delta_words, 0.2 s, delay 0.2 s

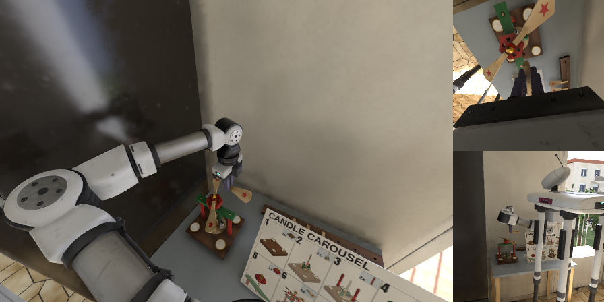R 6 440 396, 1 100 0, 56 0 83, 11. Base. Camera 1484, 0 58 81, 100 0 0

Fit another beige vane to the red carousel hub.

R left 25 down 34 near 24 ccw 2 close 11 B500500500
